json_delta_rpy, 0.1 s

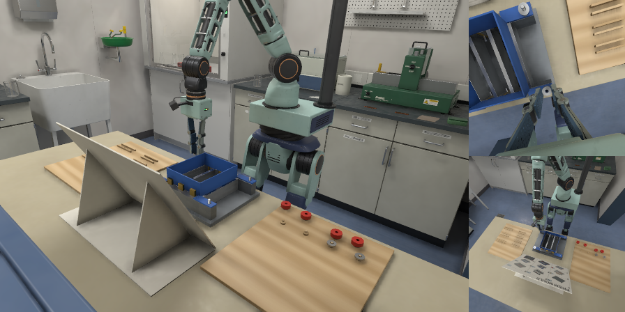R 386 -115 98, 0 -1 -100, -1 -100 1, 22. Base. Camera 1103 628 521, -72 -57 -40, -63 77 3

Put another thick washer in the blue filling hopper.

{"arm": {"position": {"x": -0.6, "y": 0.1, "z": -1.8}, "grip": 0.00}}
